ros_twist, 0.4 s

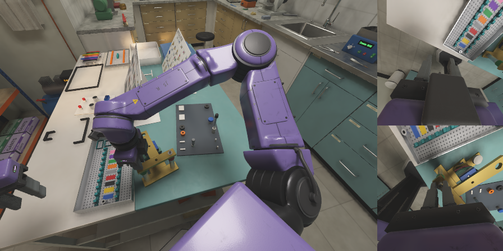R 389 -72 156, 0 0 -100, 78 -62 0, 16. L 454 187 201, 0 0 -100, -16 -99 0, 42. Base. Head -40 49. Camera 110 -50 600, 51 -42 -75, -64 -77 0

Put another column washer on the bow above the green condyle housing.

right_twist: {linear: {x: 0.001, y: 0.001, z: -0.037}, angular: {x: 0.00, y: 0.00, z: 0.00}}
right_gripper: {position: 0.013}
left_twist: {linear: {x: 0.000, y: 0.000, z: 0.000}, angular: {x: 0.00, y: 0.00, z: 0.00}}
left_gripper: {position: 0.042}
cmd_vel: {linear: {x: 0.000, y: 0.000}, angular: {z: 0.000}}
head: {pan: 0.00, tilt: 0.00}
